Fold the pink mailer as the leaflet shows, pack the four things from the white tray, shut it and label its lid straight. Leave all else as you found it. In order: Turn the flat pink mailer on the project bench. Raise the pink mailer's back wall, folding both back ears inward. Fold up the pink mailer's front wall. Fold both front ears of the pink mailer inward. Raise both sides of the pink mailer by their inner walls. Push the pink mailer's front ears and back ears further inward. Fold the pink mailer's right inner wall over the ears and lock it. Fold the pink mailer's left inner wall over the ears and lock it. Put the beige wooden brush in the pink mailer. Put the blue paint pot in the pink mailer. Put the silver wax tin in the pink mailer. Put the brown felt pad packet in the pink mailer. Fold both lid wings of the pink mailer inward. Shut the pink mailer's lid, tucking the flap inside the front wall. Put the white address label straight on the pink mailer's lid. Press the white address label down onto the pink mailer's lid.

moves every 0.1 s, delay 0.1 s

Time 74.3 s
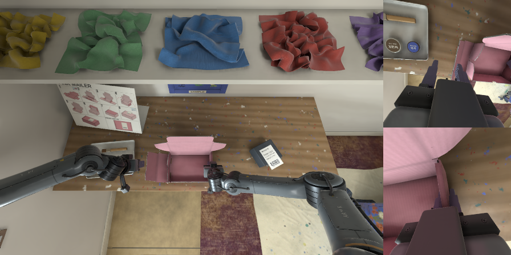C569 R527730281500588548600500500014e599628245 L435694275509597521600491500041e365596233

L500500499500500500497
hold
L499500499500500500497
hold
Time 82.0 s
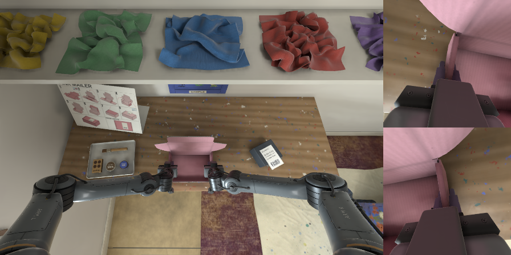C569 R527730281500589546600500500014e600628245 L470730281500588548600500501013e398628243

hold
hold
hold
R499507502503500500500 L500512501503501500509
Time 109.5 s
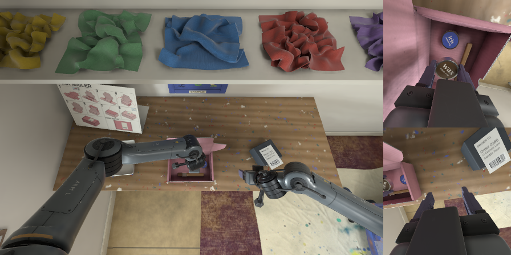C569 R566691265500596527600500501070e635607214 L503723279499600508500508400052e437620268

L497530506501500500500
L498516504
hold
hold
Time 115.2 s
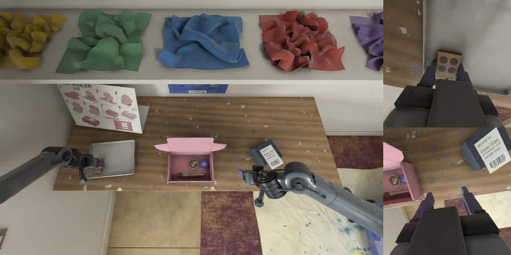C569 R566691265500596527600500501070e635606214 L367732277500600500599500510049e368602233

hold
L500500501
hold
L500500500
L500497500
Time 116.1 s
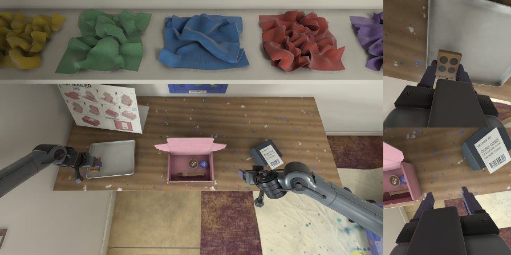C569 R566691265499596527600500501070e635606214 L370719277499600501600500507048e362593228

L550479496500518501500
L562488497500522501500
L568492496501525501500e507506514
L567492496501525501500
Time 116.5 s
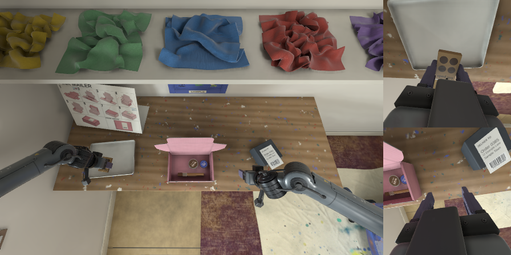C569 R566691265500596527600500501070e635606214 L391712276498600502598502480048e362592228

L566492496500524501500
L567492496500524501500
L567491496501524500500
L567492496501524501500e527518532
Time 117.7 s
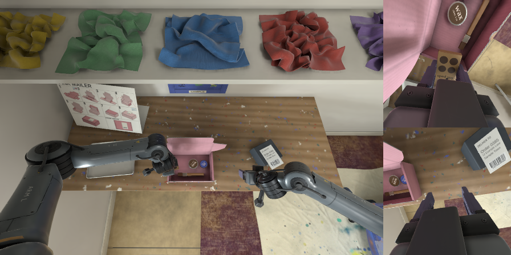C569 R566691265500596527600500501070e635607214 L478707275499600508511508401048e409613267

L521545509500512500500
L505553509
L498546507e512513493
L498532506
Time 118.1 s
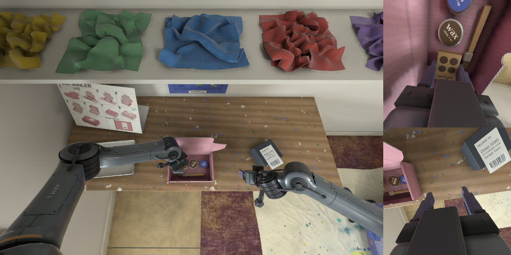C569 R566691265500596527600500501070e635606214 L484727279499600508500508400048e420619265

L499516503
L498505500501500500500
hold
hold
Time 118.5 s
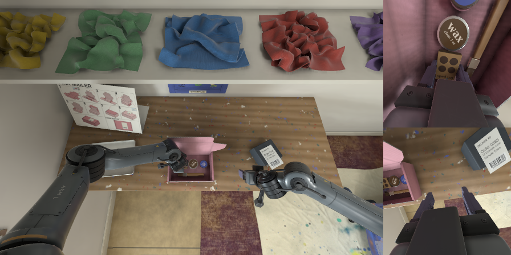C569 R566691265500596527600500501070e635606214 L484731280499600509500509400048e421621265

L500500501500500500510
hold
hold
hold
hold
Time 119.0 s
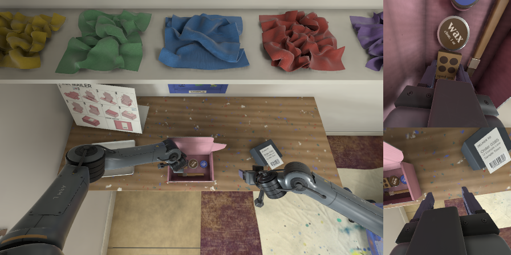C569 R566691265500596527600500501070e635606214 L484731280499600509500509400058e421621265

hold
R499500502500498500480 L500496499
R496497510502488503500 L500479496
R492493519505477506500 L499460494
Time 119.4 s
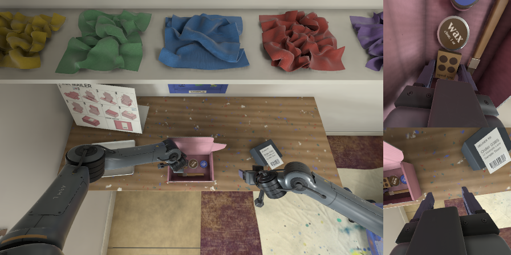C569 R565691266498596528600501504070e636605214 L484729279499600509500509400058e419619265

R491491523506472507500 L495448493
R490490523507471508500 L488445492499500499491e473478507
R489490523507471508500 L473453493498500491500e447473495
R490491522506472507500 L460463494497500484500
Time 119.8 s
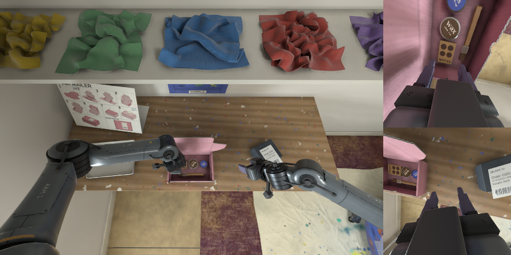C569 R562688274478593531591508540050e638599213 L481710277501600509500509400058e411613267

R488491521506472508500 L449470495496500481500
R490491521506471508500 L449475498496500479500
R492491520506471507500 L451475506497501477500
R491491519506472507500 L455471517497501476500
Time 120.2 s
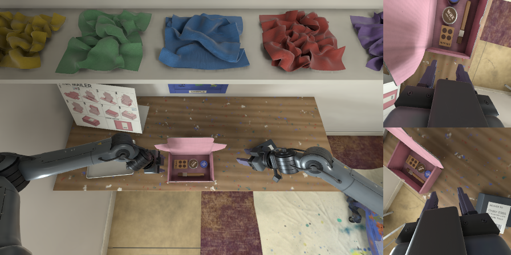C569 R558683284456586524564512576050e638598217 L462696275527596504502503400049e377600251

R491490520507472508500 L467469532497501477500
R492491520507471507500 L481469543497500480500
R493491519506472507500 L490472542497500483500
R493491517505474507500 L494478533498500487500
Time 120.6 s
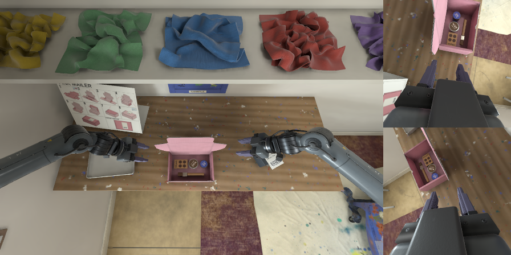C569 R553679294437578507519507598050e632604229 L446681290560580499501498400049e365588239

R496495510503484504500 L497489517499500493500
L500497505
hold
hold
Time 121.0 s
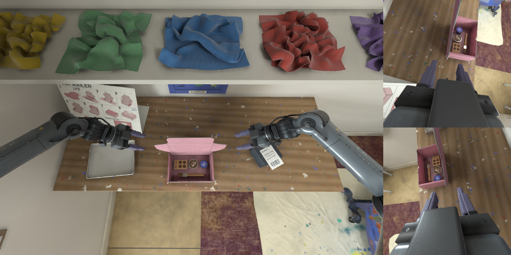C569 R552677297433574497500504600050e629605235 L445677297567575498501497400049e366588240

hold
R492509499 L508509500499500500500e505503507
R484518499499500500490 L516518499499500500490e510509513
R480522499 L520522499
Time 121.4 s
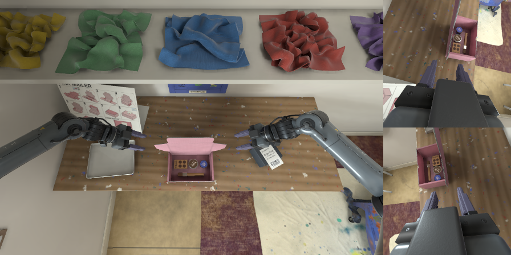C569 R550680297433574497500504600050e627608236 L448679296567574497501496400049e368590243

R480522499 L520523499500500500500
R480523498 L520523499
R481521499 L518521499500500500473
R485517500500500500480 L515517499
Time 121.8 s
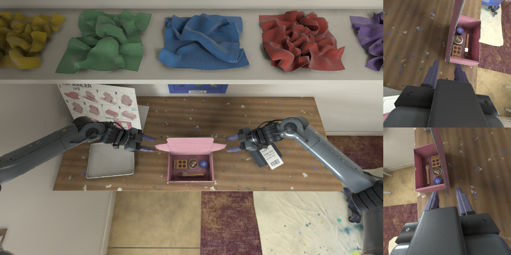C569 R541690296433574496500505600040e621614239 L456690296567574497500495400033e373597247

R489512499500500499460 L512513500500500500474
R494507500 L506507500
L502502500
hold
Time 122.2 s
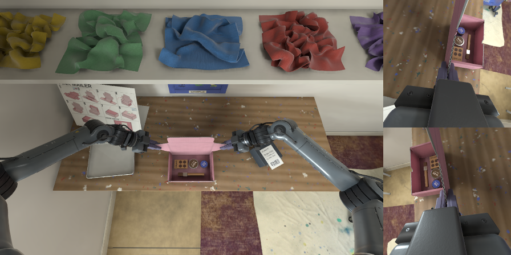C569 R537694296433575496500505600006e618616239 L460694296567574497500495400006e375600248

R499501499
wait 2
R499501495503506500500 L501502495503494501500
R499501491505513500500 L501502490505487501500
R498501487504520500500 L502502486503480500500
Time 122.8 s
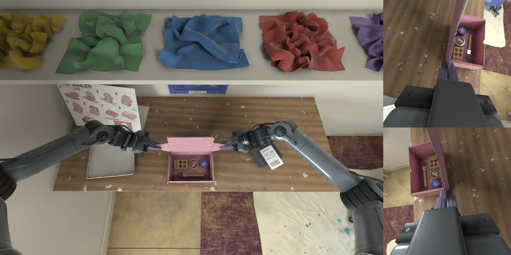C569 R537694295434575502506502600006e622616233 L460694295567575503507498400006e372600243

R497501489501526500500e516499464 L503502488501475500500
R495501489500528500500 L505502489500472500500
R494501489501528500500 L506502489501471500500
R492502489502528500500 L507502489502472500500
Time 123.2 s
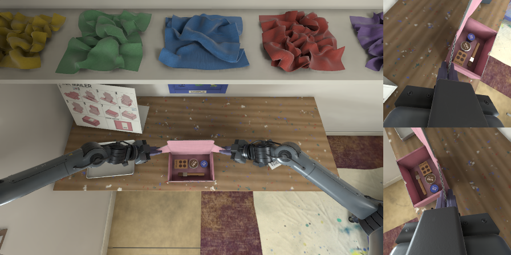C569 R536694291440574529543500590006e627616218 L461694290560574529543500410006e367602231

R491502489502528501500 L509502490502472500500e502514487
R490502490502528501500 L510502491502472499500
R490502491502527501500 L510502491502473499500
R489502491503527502500 L511502491503473498500
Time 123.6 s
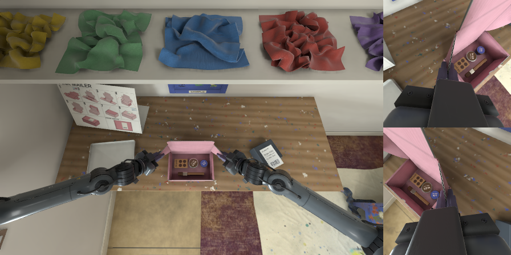C569 R533694286457572554577497564006e623623205 L464694286543572554577503436006e370610225

R488502492504527502500 L511503492504473498500
R488503492505527503500 L512503492505473498500
R489503492506526503500 L512504493506473497500
R489504491508525504500e444529478 L512505492508474496500
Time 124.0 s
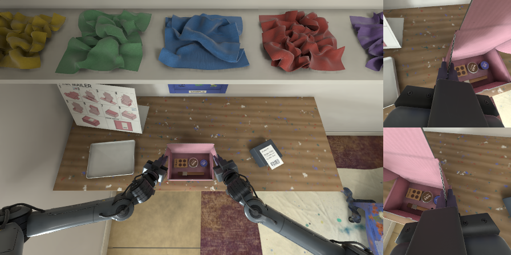C569 R529695283481567572596497528006e604638192 L469695282518567572596503472006e385630219

R490506491511524504500e444523480 L510506491511476496500e559544471
R493510489516518504500e455514482 L507510489517482496500e552533459
R495513487522511503500e468508486 L504513487523489497500e542522456
R498516486525504501500e475506492 L501516487526495499500e536515458
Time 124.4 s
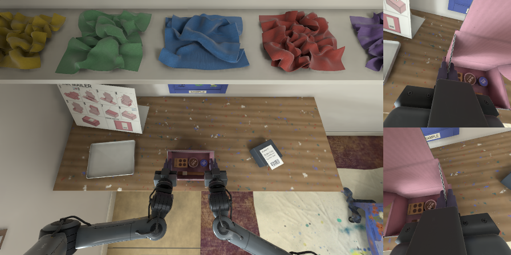C569 R525699279502550587600502497006e585645184 L472699278498550587600498504006e407644204

R500517488526500499500e474506497 L500516488526499501500e537511462
R501515491522499499500 L499514491522501501500e534507472
R500511494515499499500 L499511493516502501500e529505482
R500506498508499499500 L499506497508501501500
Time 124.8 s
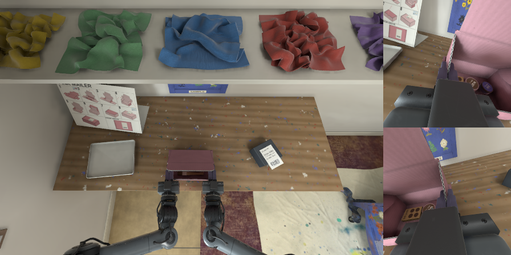C569 R525705274503517599600502497006e574647184 L472705274497517599600497504006e422648192

hold
hold
hold
L500500500500500500518
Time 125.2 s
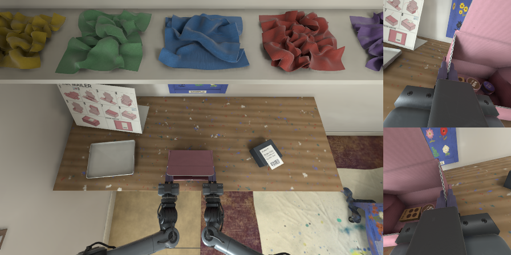C569 R525706274502513599600502498006e574647184 L472706273497512599600498503006e423648191

hold
hold
hold
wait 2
L501499496500500500506
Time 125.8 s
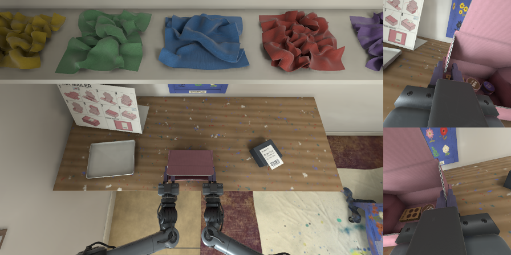C569 R525706274502513599600502498006e574647184 L472706273497512599600498503024e423648191

L501495480e499496479
L500490463499501501540e494491461
L495484460497505503540e475484460
L489480470494510505540e454478470
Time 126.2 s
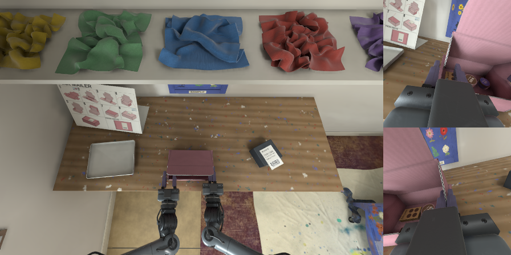C569 R525706274502513599600502498006e573647184 L473703263499514599600499501051e418644178

L484479487490517509534e434472489
L483480498487523512500
L482479503486526513500
L481479502485526513500
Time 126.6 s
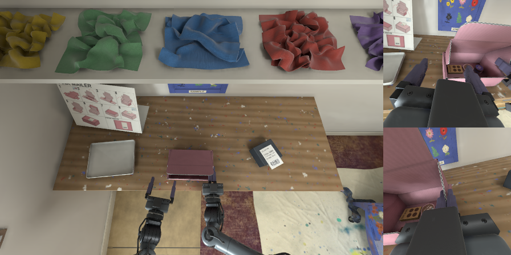C569 R525706274502513599600502498006e574647184 L466694257522532592596511473092e386629181

L481478502485525513500
L483478503485525513500
L492477507485525512500
L501476510485525511500
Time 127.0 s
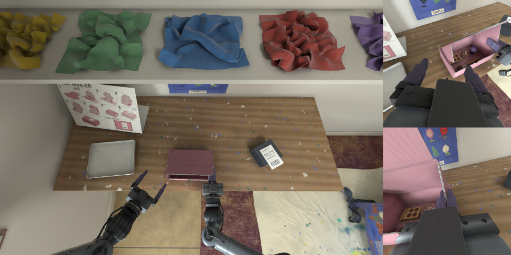C569 R525706274502513599600502498006e574647184 L459686258543554572578518440092e366609193

L507479511487521510500
L511482512489518509500
L515483512490516508500
R500500500 L514483513490516508500e508509536
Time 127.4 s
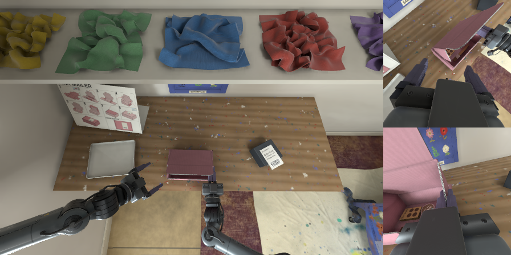C569 R525706274502513599600502498006e574647184 L462675263552575541548513413092e359595210

L514484513490516508500e514516543
L514484514490515509500
L522485514489515509500
L535487515489516508500
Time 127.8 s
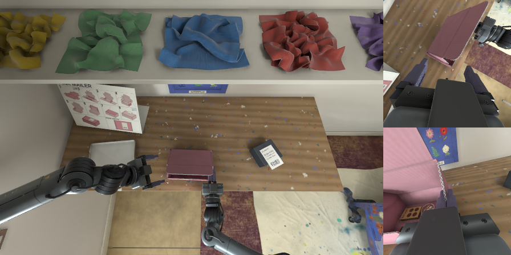C569 R525706274502513599600502498006e573647184 L468668268548586517525505403092e368603231

L548491515490514507500e557515579
L556498512492511506500e560495579
L553502510495509505500e556483567
L544503507496507504500e547481549
